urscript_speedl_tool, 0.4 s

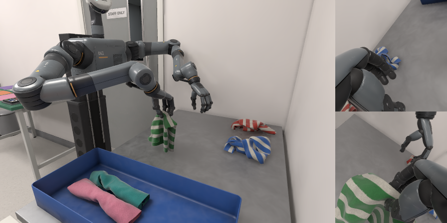R -24 277 759, 5 100 5, 68 -7 73, 0, tips 17 44 120, 25 60 124, 6 60 124, -13 56 121. L 165 300 923, 0 100 0, -59 0 81, 44, tips 17 -16 124, 26 -77 124, 6 -77 125, -15 -77 121. Base. Camera 1260, 0 32 95, 100 0 0

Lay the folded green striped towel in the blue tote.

speedl(in_tool([-0.005, 0.000, 0.026, 0.03, 0.01, -0.18]), a=5) # right
rq_move(255) # right
set_thumb([0.000, 0.000, 0.000]) # right
set_index([0.000, 0.000, 0.000]) # right
set_middle([0.000, 0.000, 0.000]) # right
set_ring([0.000, 0.000, 0.000]) # right
speedl(in_tool([0.062, 0.057, -0.034, 0.11, -0.08, 0.44]), a=5) # left
rq_move(127) # left
set_thumb([0.000, 0.005, 0.000]) # left
set_index([0.000, -0.005, 0.000]) # left
set_middle([0.000, -0.005, 0.000]) # left
set_ring([0.000, -0.003, 0.000]) # left
set_base([0.000, 0.000, 0.000])
